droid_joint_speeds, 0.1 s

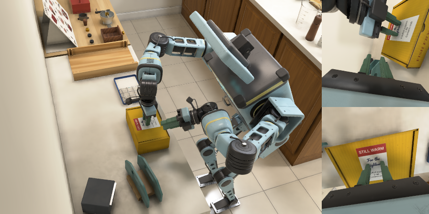R joints 132 16 -96 86 100 -88 68, 539 -39 94, 1 0 -100, 1 -100 0, 29. L joints 141 35 -109 142 24 -82 22, 495 75 172, 89 -25 -37, -39 0 -92, 26. Torso joints 340. Base. Camera 903 945 1283, -28 -63 -72, -94 34 6

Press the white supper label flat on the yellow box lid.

[-0.07, 0.05, 0.01, 0.01, -0.03, 0.09, -0.03, 0.74, 0.28, 0.53, 0.10, -0.05, 0.69, 0.52, -0.47, 0.40, 0.001, 0.000, 0.000, 0.00]
